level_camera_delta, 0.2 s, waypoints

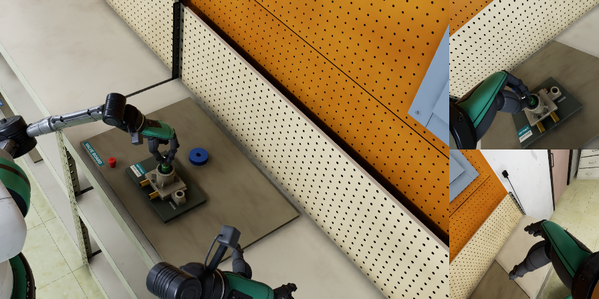R 136 827 471, 29 56 78, 82 28 -51, 96, tips 15 -12 123, 21 106 124, 4 106 125, -13 107 122, -28 104 102. L -69 1124 966, 11 99 -11, -89 4 -44, 3, tips 15 -38 125, 24 -55 125, 6 -58 125, -10 -43 56, -22 -42 50. Base. Camera 1261, 6 74 67, 100 -8 0

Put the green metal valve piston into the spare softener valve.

R500500500 L500507501500500500497t500492497i499504498m500505498r500501500l500500500 B500500500
